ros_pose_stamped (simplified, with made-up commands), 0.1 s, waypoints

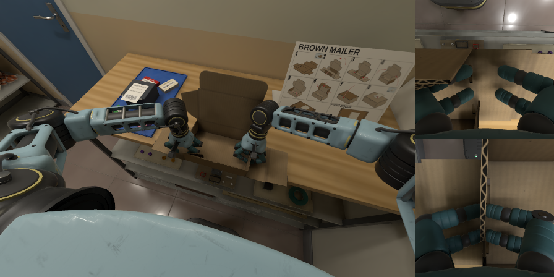R 411 -53 856, -26 0 -96, -1 100 0, 0, tips 19 -8 107, 19 6 107, -19 6 103, -19 -7 104. L 380 196 864, 0 0 -100, -1 100 0, 29, tips 19 23 109, 19 -22 109, -19 -23 109, -19 22 109. Base. Head 17 57. Camera 115 21 1425, 52 15 -84, 29 -96 0
right_pose: {position: {x: 0.4114, y: -0.0527, z: 0.8559}, orientation: {x: 0.005, y: -0.991, z: 0.000, w: 0.134}}
right_gripper: {position: 0.0000}
right_thumb: {thumb_x: 0.0187, thumb_y: -0.0080, thumb_z: 0.1072}
right_index: {index_x: 0.0186, index_y: 0.0059, index_z: 0.1072}
right_middle: {middle_x: -0.0186, middle_y: 0.0062, middle_z: 0.1035}
right_ring: {ring_x: -0.0186, ring_y: -0.0067, ring_z: 0.1038}
left_pose: {position: {x: 0.3801, y: 0.1956, z: 0.8636}, orientation: {x: -0.003, y: 1.000, z: -0.002, w: 0.001}}
left_gripper: {position: 0.0287}
left_thumb: {thumb_x: 0.0186, thumb_y: 0.0227, thumb_z: 0.1088}
left_index: {index_x: 0.0186, index_y: -0.0222, index_z: 0.1090}
left_middle: {middle_x: -0.0186, middle_y: -0.0225, middle_z: 0.1090}
left_ring: {ring_x: -0.0186, ring_y: 0.0222, ring_z: 0.1091}
base: {forward: 0.0000, left: 0.0000, turn_left: 0.000}
head: {pan: 0.291, tilt: 1.000}

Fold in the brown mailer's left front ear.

right_pose: {position: {x: 0.4106, y: -0.0544, z: 0.8457}, orientation: {x: 0.006, y: -0.988, z: 0.004, w: 0.157}}
right_thumb: {thumb_x: 0.0187, thumb_y: -0.0031, thumb_z: 0.1041}
right_index: {index_x: 0.0186, index_y: -0.0019, index_z: 0.1011}
right_middle: {middle_x: -0.0186, middle_y: -0.0010, middle_z: 0.1011}
right_ring: {ring_x: -0.0186, ring_y: 0.0007, ring_z: 0.1011}
left_pose: {position: {x: 0.3747, y: 0.1848, z: 0.8592}, orientation: {x: -0.003, y: 1.000, z: -0.003, w: 0.002}}
left_thumb: {thumb_x: 0.0186, thumb_y: 0.0220, thumb_z: 0.1089}
left_index: {index_x: 0.0186, index_y: -0.0228, index_z: 0.1095}
left_middle: {middle_x: -0.0186, middle_y: -0.0232, middle_z: 0.1088}
left_ring: {ring_x: -0.0186, ring_y: 0.0225, ring_z: 0.1092}
base: {forward: 0.0000, left: -0.0003, turn_left: 0.000}
head: {pan: 0.275, tilt: 0.997}
